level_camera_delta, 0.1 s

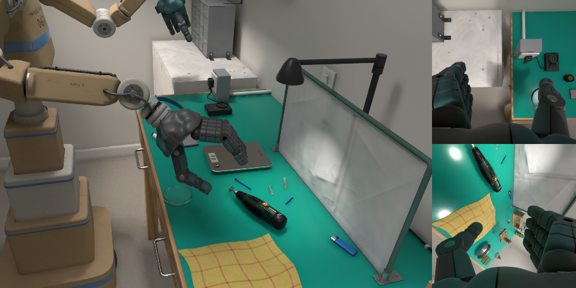R 36 505 744, 77 61 -15, 63 -77 12, 99, tips 0 -64 181, 43 61 184, 14 61 184, -14 61 184, -43 61 184. L -129 435 1749, 40 91 12, 29 0 -96, 156, tips 0 97 180, 43 -93 183, 14 -93 183, -14 -93 183, -43 -93 183. Camera 727, 3 51 86, 100 -5 0

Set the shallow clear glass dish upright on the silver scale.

R492512518513513515501t500499500 L500500500500500500500
